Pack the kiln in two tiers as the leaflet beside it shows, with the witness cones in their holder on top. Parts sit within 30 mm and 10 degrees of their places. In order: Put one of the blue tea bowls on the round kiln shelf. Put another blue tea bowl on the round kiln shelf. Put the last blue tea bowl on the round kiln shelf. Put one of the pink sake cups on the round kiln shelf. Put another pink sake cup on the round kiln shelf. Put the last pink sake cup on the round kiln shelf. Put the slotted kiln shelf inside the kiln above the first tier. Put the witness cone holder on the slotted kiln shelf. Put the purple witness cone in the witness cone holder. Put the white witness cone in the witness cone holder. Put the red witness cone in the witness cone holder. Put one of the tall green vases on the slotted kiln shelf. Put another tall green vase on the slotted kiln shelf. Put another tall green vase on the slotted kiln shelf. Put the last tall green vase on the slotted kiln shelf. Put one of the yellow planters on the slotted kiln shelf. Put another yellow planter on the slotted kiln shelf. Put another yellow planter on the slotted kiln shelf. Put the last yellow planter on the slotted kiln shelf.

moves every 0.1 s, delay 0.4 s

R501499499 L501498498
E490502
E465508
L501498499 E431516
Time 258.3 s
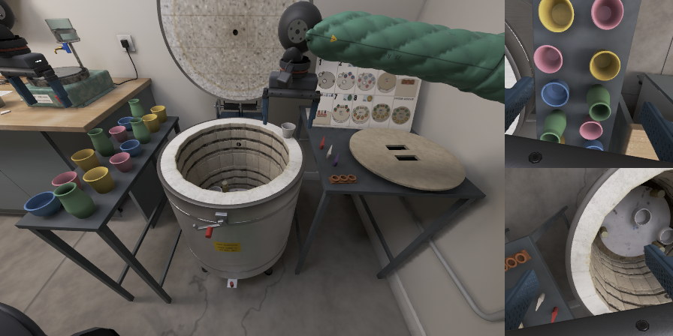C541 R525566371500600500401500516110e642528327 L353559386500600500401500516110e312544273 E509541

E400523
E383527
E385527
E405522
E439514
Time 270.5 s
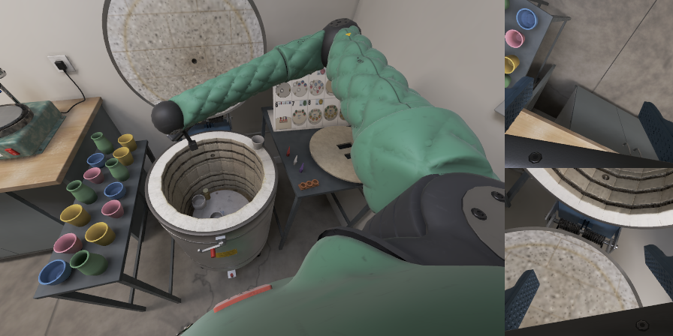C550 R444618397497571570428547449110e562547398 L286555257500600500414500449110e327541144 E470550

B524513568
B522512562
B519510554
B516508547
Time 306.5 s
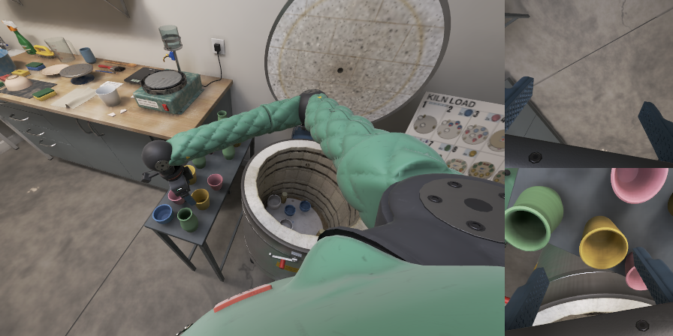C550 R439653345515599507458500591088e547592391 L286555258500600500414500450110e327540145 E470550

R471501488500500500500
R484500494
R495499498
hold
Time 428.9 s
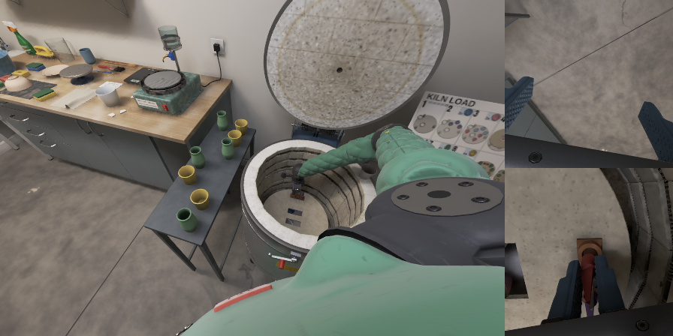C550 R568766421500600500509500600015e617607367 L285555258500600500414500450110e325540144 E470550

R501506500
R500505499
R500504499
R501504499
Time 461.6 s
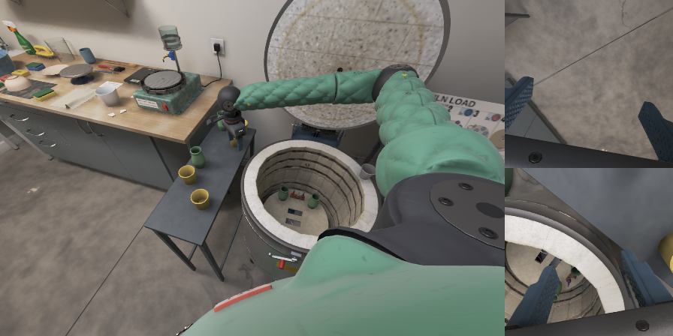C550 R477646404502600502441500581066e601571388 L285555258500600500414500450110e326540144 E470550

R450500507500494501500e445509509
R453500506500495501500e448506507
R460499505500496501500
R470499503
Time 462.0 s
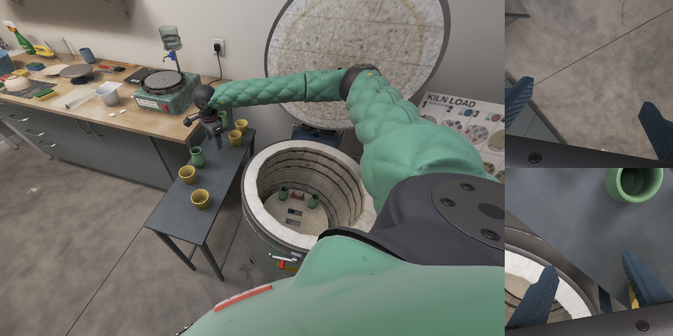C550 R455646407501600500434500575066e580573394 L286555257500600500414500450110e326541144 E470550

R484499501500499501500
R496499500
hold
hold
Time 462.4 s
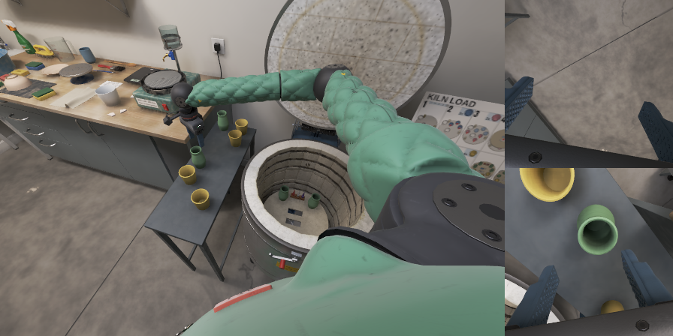C550 R438647409500600500430500571066e563574396 L286555257500600500414500450110e327540144 E470550

hold
hold
hold
hold
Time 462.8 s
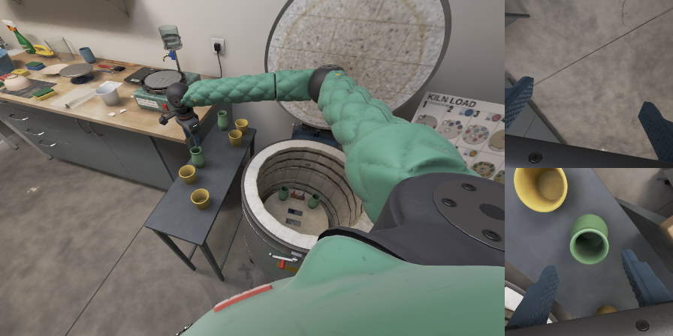C550 R436647409500600500429500571066e562574396 L286555257500600500414500450110e327541144 E470550

hold
hold
R502512499500500500508
R502526500
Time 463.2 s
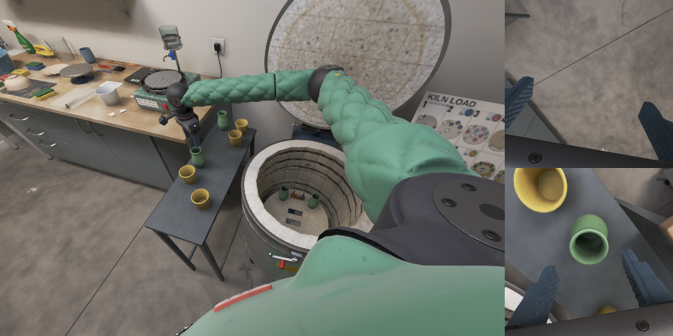C550 R436647409500600500429500571066e562574396 L286555257500600500414500450110e327540144 E470550

R502533500
R501530501
R502525500
R502519499
R501509499
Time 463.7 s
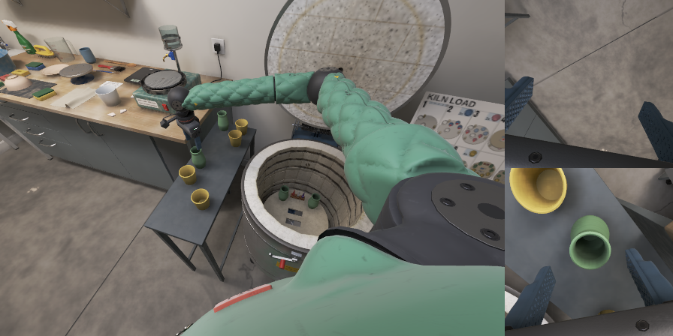C550 R436654410500600500429500571074e561578395 L286555257500600500414500450110e327540144 E470550

hold
hold
hold
R501499500500500500494
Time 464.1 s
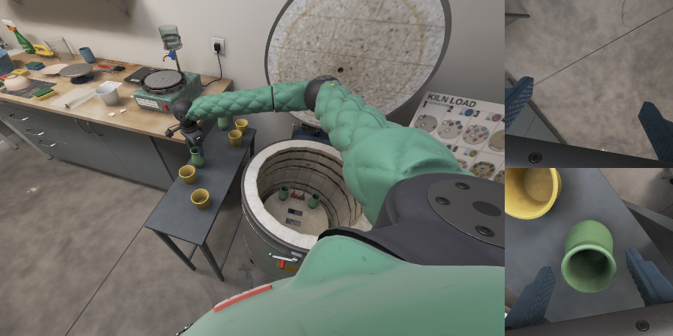C550 R436664409500600500429500571074e560582394 L286555257500600500414500450110e327541144 E470550

hold
R502499499
R502499499501500500494
hold
R501498499500500500494
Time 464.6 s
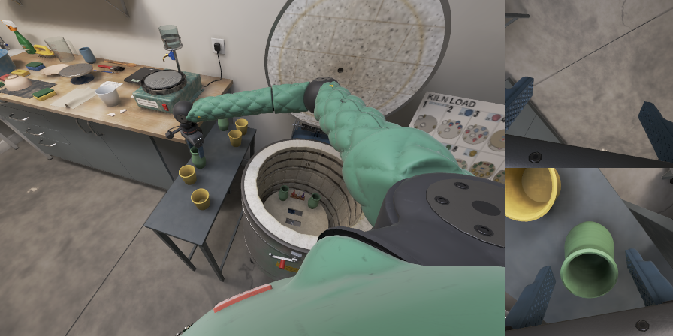C550 R436664410500600500429500571069e560582394 L286555257500600500414500450110e327540144 E470550

hold
R501498500500500500494
hold
R501499500500500501494
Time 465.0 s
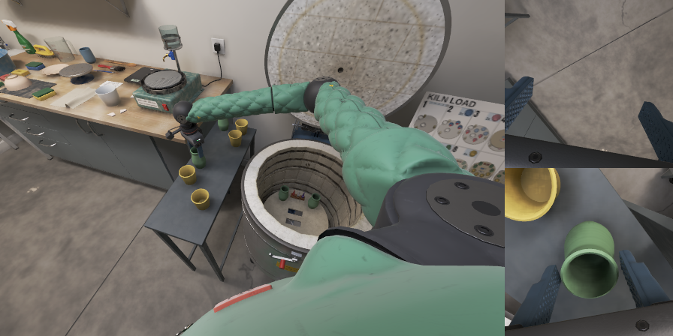C550 R436664410500600501429500571056e560582394 L286555257500600500414500450110e327541144 E470550

hold
hold
R502497499
R505485499
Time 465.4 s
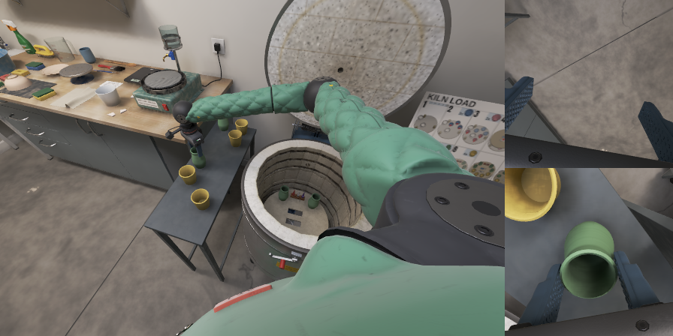C550 R436664410500600500429500571051e560582394 L286555257500600500414500450110e327540144 E470550

R510472498
R524466496
R539469493500499500500
R550477492
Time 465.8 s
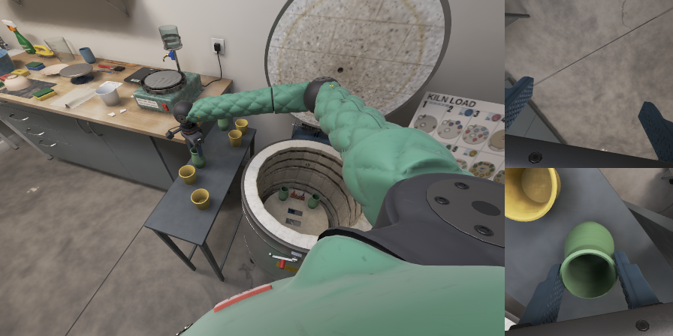C550 R437664409500600500429500571051e561581394 L286555257500600500414500450110e327541144 E470550

R554486490
R555494490499499499500
R554497491499498499500e543493490
R556499490500498500500e546492487
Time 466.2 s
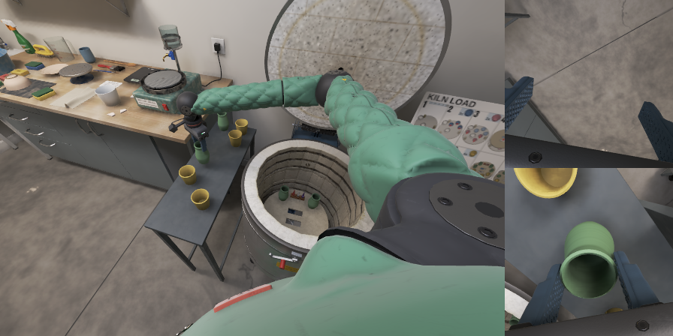C550 R448651408499600501429499570051e576575394 L286555257500600500414500450110e327541144 E470550

R556499490500498500500
R556499490
R556498491500499500500
R556498491500498500500
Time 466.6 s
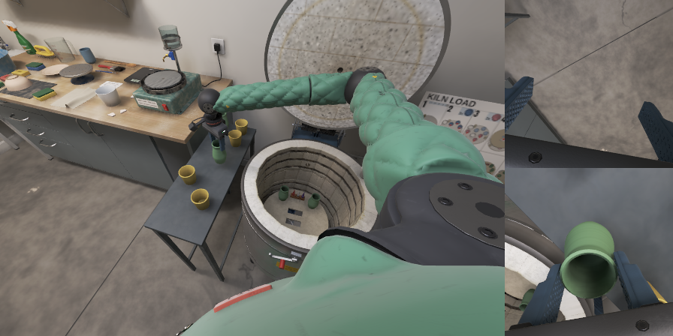C550 R470649404500600500428500569051e597572389 L286555257500600500414500450110e326540144 E470550

R555499490
R555500490499498500500
R555500490499498500500
R556502491500498500500
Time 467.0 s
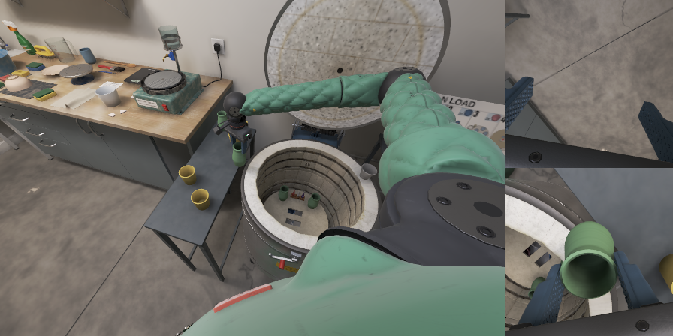C550 R492650400499600501426499567051e618569380 L285555257500600500414500450110e326541144 E470550

R554505491500498500500
R553512492
R550519494500498500500
R542530497500498499500
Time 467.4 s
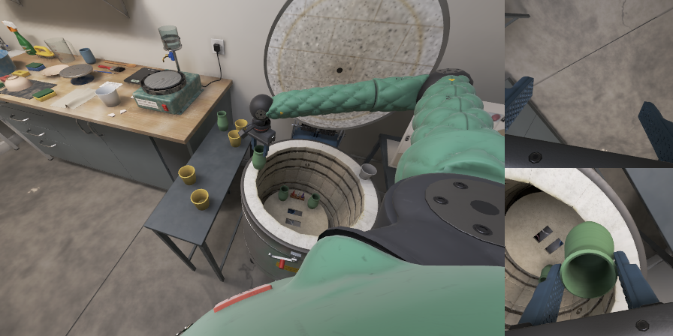C550 R515650396499600500424499565051e638565367 L285555258500600500414500450110e326541144 E470550

R532539499500498499500e507500493
R518547502
R505549506500498500500
R495553506
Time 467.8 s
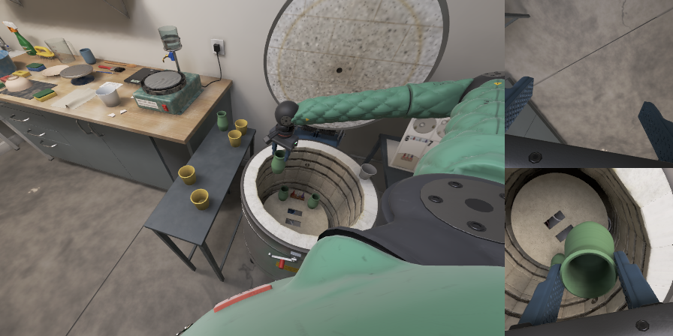C550 R536657394499600500422499563051e651562356 L285555258500600500414500450110e325540145 E470550

R489551507500498500500
R488550507
R488550506501498501500
R490552505e471526518
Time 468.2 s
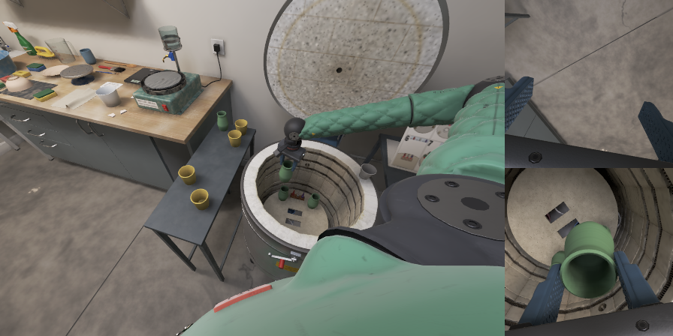C550 R541677396500600500420500561051e647567359 L285555258500600500414500450110e325540145 E470550

R492551504500499500500e470526517
R493552504500499500500e470528515
R495552503e472529511
R498552502e474529508
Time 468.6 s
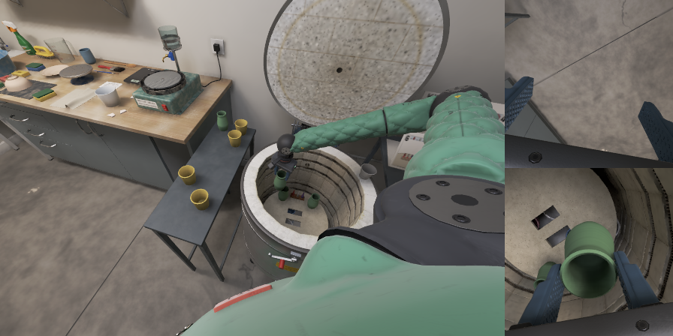C550 R536699398500600500419500559051e637577365 L285555258500600500414500450110e325540144 E470550

R500552500e474529507
R501548499
R500542499
R500534500
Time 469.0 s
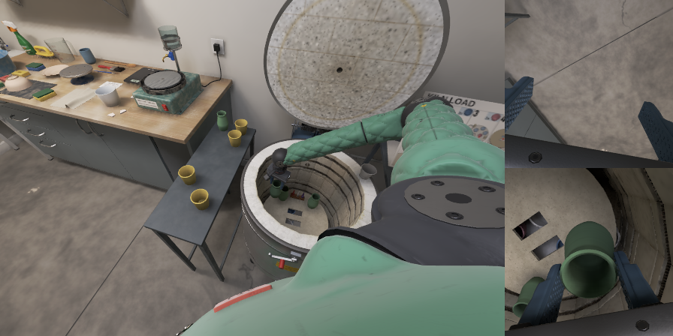C550 R534722400500600500418500558051e626589370 L285555258500600500414500450110e326540144 E470550

R501527500
R501514500
hold
hold
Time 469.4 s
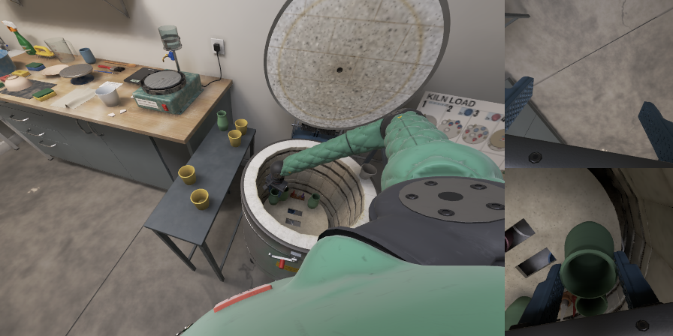C550 R533742400500600500418500558051e618599371 L285555258500600500414500450110e326540144 E470550

hold
R500508499500499500500
R500517499
R501519499
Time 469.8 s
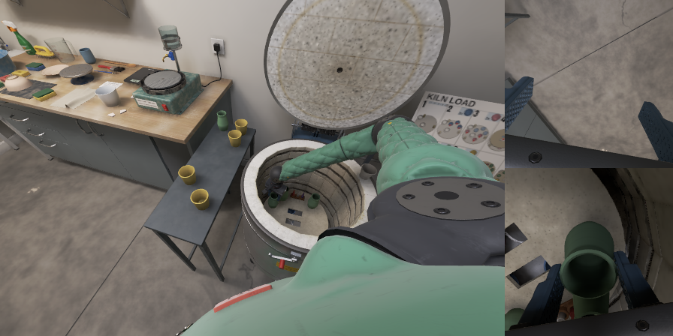C550 R533747400500600500418500558051e616601371 L285555258500600500414500450110e326540144 E470550

R502514499
R501507499
hold
hold
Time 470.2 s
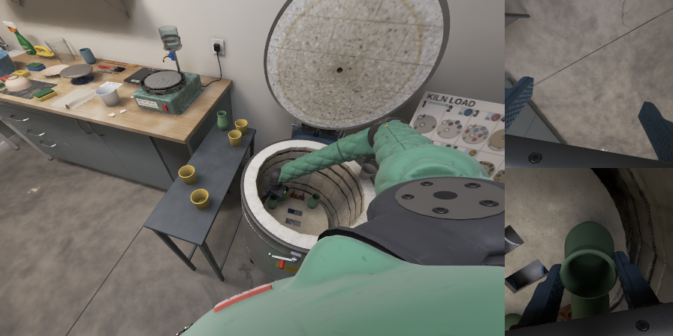C550 R533753400500600500418500557051e614605371 L285555258500600500414500450110e326540145 E470550

hold
R501500500500500500515
hold
hold
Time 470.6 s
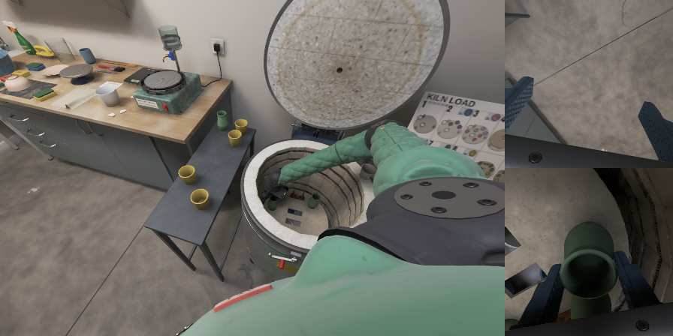C550 R533755400500600500418500557051e613606371 L285555258500600500414500450110e326540145 E470550

hold
R501497499
R501484500
R500468500
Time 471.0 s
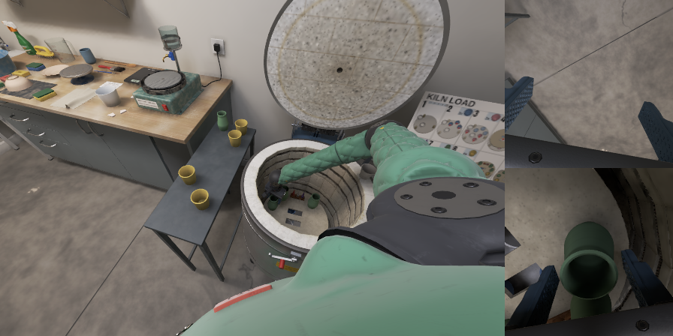C550 R533755400500600500418500557066e613606370 L285555258500600500414500450110e326540145 E470550

R500454500e515475503
R502447499e519470502
R502444499e520471500
R502443499e521472497
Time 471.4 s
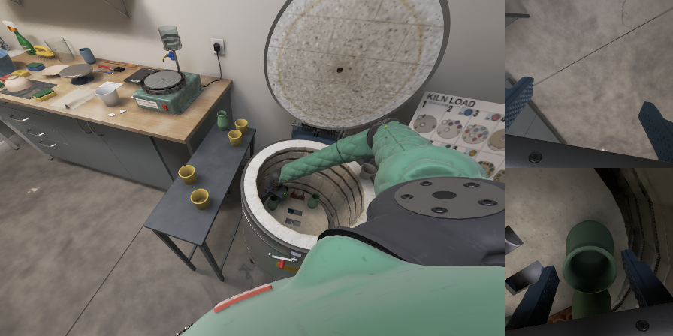C550 R533749400500600500418500557066e616602370 L285555258500600500414500450110e326540144 E470550

R503442498e521472496
R505443498e522472494
R507444497e522474492
R509442497e523473490
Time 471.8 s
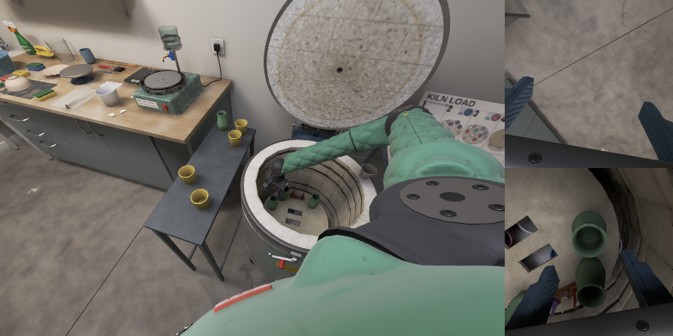C550 R534726400500600500418500557066e626589370 L285555258500600500414500450110e326540144 E470550

R511445495e521476489
R512444495e521475488
R513444495
R513443495
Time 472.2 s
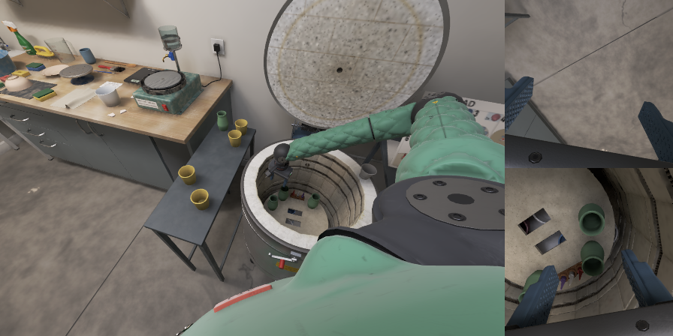C550 R536703399500600500418500557066e636577366 L285555258500600500414500450110e325540144 E470550

R512444496
R510443498
R505444503
R499444510
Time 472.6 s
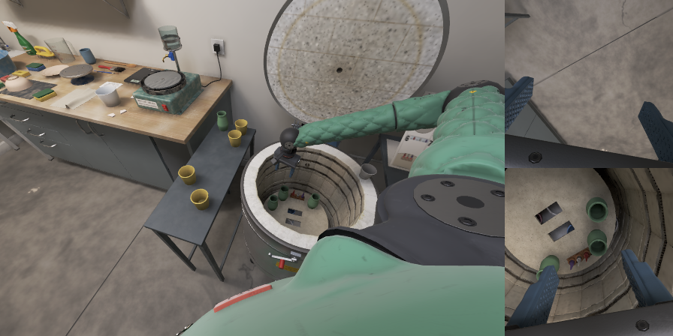C550 R541679397500600500418500557066e647567359 L285555258500600500414500450110e325540145 E470550

R488452518
R479457527
R471469533e474500528
R466478537
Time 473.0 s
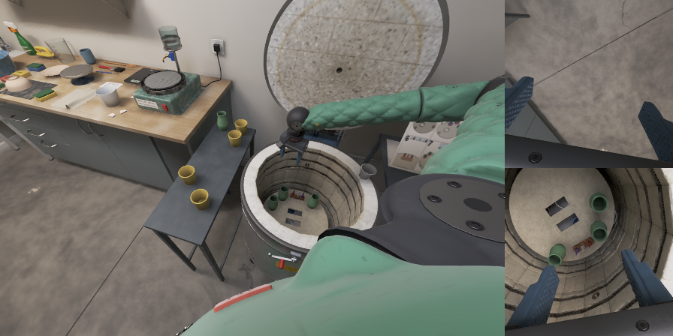C550 R542656398500600500418500557066e653560353 L285555258500600500414500450110e325540145 E470550

R463486538
R462492538
R461497539
R461501539e453507533
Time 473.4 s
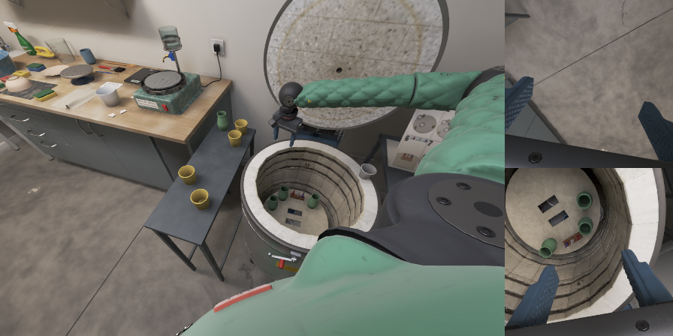C550 R531642411500600500418500557066e644559362 L285555258500600500414500450110e325540145 E470550

R461502539
R461503539
R461504539
R461504539
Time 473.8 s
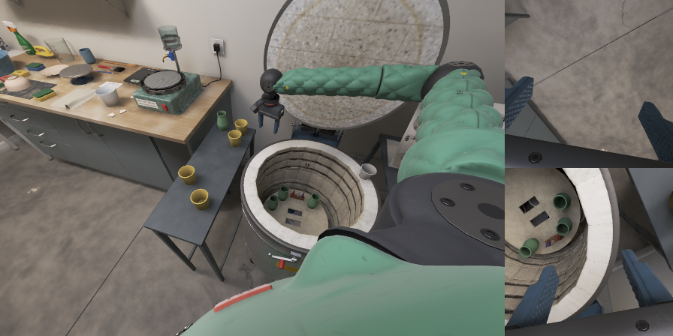C550 R514641427500600499418501557066e628563375 L285555258500600500414500450110e326540144 E470550

R461504539e445507523
R460504540e441506522
R461503539
R461503539
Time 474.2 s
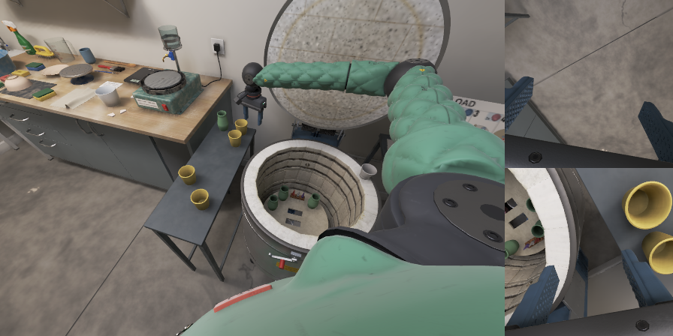C550 R498642444500600499418501557066e608566385 L285555257500600500414500450110e326540144 E470550

R462504539
R461504539
R462504537
R466503534
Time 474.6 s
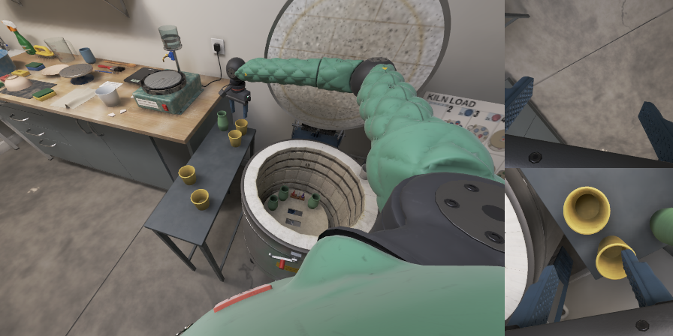C550 R481645460500600499418501557066e586568393 L285555257500600500414500450110e326541144 E470550

R472503529
R479502523
R489501514
hold
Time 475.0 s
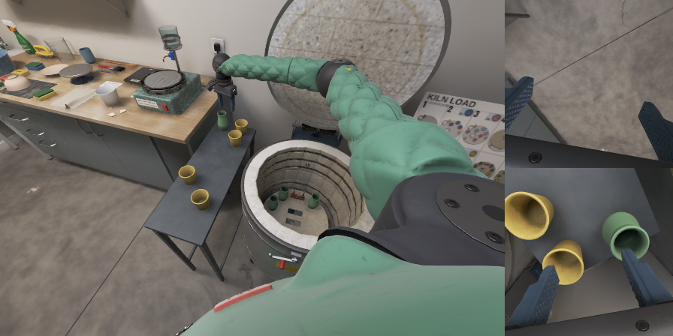C550 R464646476500600499418501557066e562570396 L286555257500600500414500450110e327541143 E470550

R503499500
hold
R501501499501500500508
R501513500
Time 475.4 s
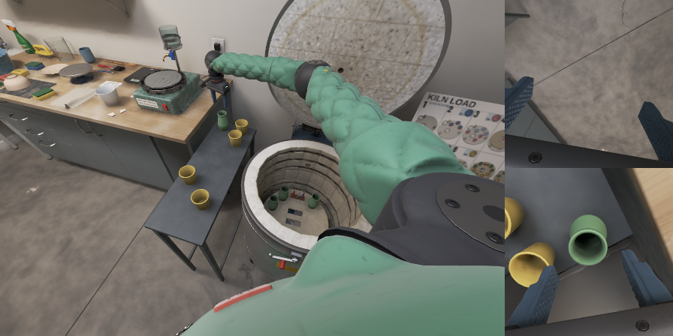C550 R459647482500600499418500557066e551571396 L286555257500600500414500450110e327541143 E470550

R502525499
R502532499
R502530499
R503525498
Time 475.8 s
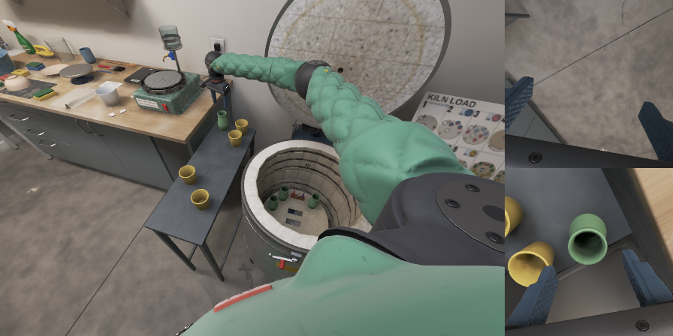C550 R458649482500600501418500557074e550572396 L286555257500600500414500450110e326541144 E470550

R503519498
R502509499
hold
hold
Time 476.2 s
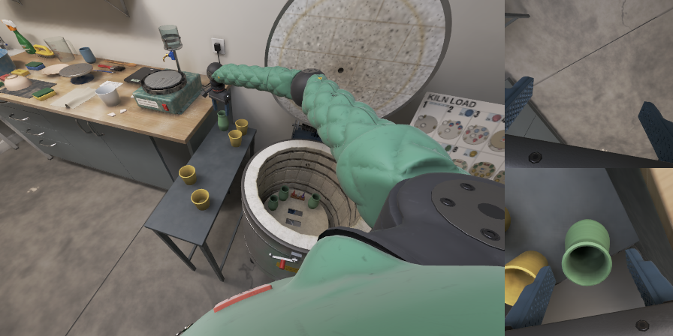C550 R459662482500600500418500557074e548578394 L286555257500600500414500450110e327541143 E470550

hold
hold
R501498499500500501494
hold
hold
